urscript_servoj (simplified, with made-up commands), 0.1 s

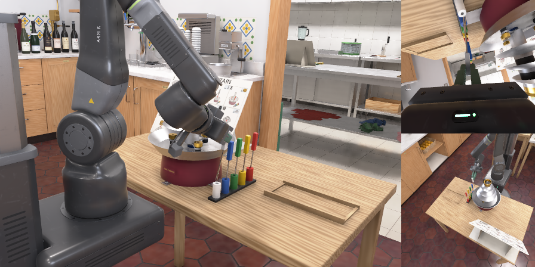R joints 63 14 125 83 55 -118, 335 -164 951, 86 10 -50, 0 98 21, 11. Torso joints 399. Base. Camera -366 -697 1219, 72 63 -29, 67 -75 3
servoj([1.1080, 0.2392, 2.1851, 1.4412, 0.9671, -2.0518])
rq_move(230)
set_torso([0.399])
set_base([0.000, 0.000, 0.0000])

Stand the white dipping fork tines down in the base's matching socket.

servoj([1.1085, 0.2491, 2.1853, 1.4472, 0.9664, -2.0634])
rq_move(255)
set_base([0.000, 0.000, -0.0002])
